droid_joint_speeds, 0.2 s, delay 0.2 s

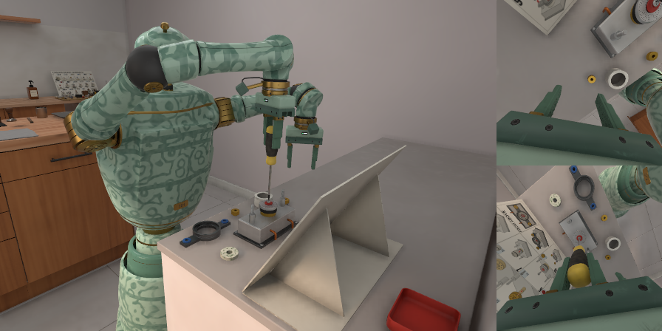R joints 137 -2 -101 66 -93 115 -44, 500 52 255, -1 0 -100, -95 31 0, 29. L joints 123 54 -98 113 141 -113 41, 472 247 142, 0 -1 -100, -81 -58 0, 64. Torso joints 225. Base. Camera 960 -549 447, -63 70 -32, 74 67 2

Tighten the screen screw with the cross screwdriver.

[0.01, 0.01, -0.02, 0.04, 0.02, -0.03, -2.03, 0.83, 0.00, 0.00, 0.00, 0.00, 0.00, 0.00, 0.00, 0.42, 0.000, 0.000, 0.000, 0.00]
